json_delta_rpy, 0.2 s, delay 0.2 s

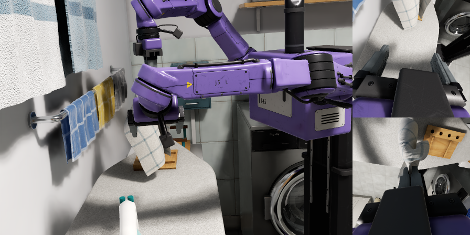R 522 -37 444, 0 1 -100, -1 -100 -1, 6. L 593 215 365, -20 -76 -62, -97 26 0, 94. Base. Camera 852 1120 612, -32 -92 -23, -94 34 -7

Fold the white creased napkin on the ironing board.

{"right": {"position": {"x": -1.2, "y": -0.4, "z": 0.1}, "rotation": {"roll": 0.0, "pitch": 0.0, "yaw": 6.4}}}
